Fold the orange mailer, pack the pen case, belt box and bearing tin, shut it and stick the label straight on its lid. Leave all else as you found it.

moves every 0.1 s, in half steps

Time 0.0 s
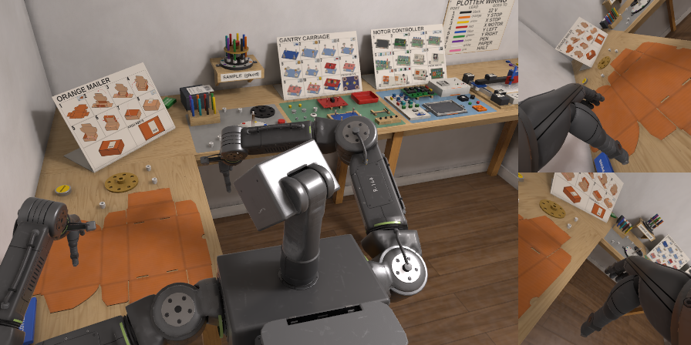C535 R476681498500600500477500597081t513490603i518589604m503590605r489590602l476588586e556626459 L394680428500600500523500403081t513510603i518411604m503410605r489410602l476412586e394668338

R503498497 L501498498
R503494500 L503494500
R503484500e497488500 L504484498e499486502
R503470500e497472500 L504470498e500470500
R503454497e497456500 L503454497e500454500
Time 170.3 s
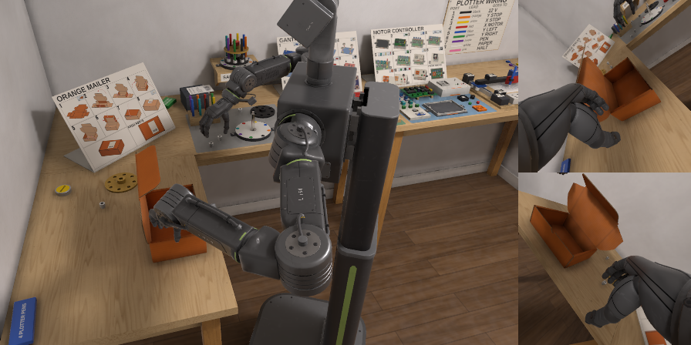C535 R463682568488599492418486445060t513503604i518575605m503576605r490576602l477577591e546639630 L447679443495600508546510412040t513487604i517434605m504435605r490434602l477432592e519634376

R502512500e500512500 L502512500e498512500
R500528500e500530500 L500528500e498528500
R502546500e500544500 L502546500e500542500
R502560500e500554500 L502560500e498548500
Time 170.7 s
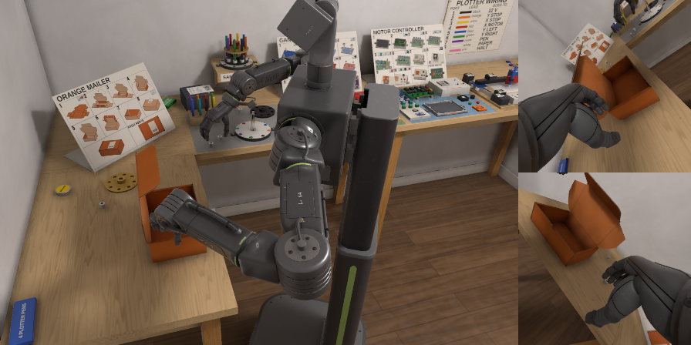C535 R463687568488599492418486445060t513503604i518575605m503576605r490576602l477577591e546643630 L447684443495600508546510412040t513487604i517434605m504435605r490434602l477432592e519637376

R504558499e500554500 L504558499e500550500
R502556500e500554500 L502556500e500554500
R502550500e500550500 L502550501e500552500
R502546500e500546500 L502546501e500548500
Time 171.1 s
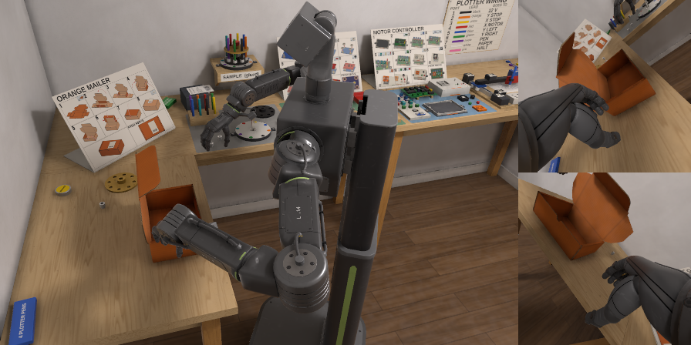C535 R463697568488599492418486445060t513503604i518575605m503576605r490576602l477577591e546652630 L447694443495600509546510412040t513487604i517434605m504435605r490434602l477432592e519646376

R502542500e500544500 L502540500e500542500
R502532501e500540500 L502532500e500542500
Re500530502 Le500534500
hold
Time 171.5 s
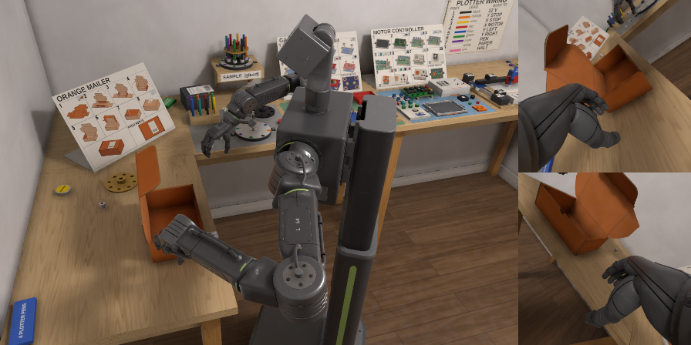C535 R463703568488599492418486445060t513503604i518575605m503576605r490576602l477577591e546659630 L447700443495600508546510412040t513487604i517434605m504435605r490434602l477432592e519653376

hold
hold
hold
R502500500 Lt500501500
Lt500504501i500495501m500497501r500502499
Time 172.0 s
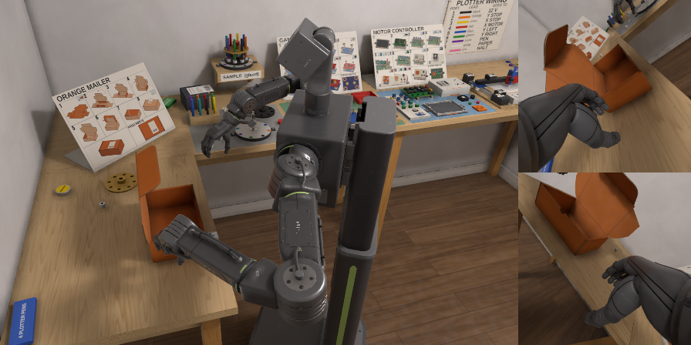C535 R463703568488599492418486445060t513503604i518575605m503576605r490576602l477577591e546660630 L447700443495600508546510412040t513487604i517434605m504435605r490434602l477432592e519654376

Lt499512501i501488501m500491501r500515493l501507499
Lt500519500i502480500m501482501r501530476l504524491
Lt500519498i502482498m502480500r502529461l506534474
Lm502484499r501515464l503526463
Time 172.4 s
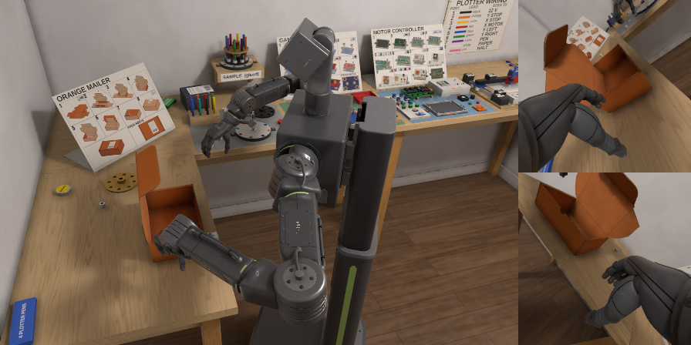C535 R463703568488599492418486445060t513503604i518575605m503576605r490576602l477577591e546660630 L447700443495600508546510412079t513506604i519414605m505416606r491466572l481462576e519654376

Lt500506498m501492499r501504479l502512470
Lt500503499
Lr500500498
Lr500500498l501500498
R504500501 Lt500496501i500501500m500501500r500500497l500499497
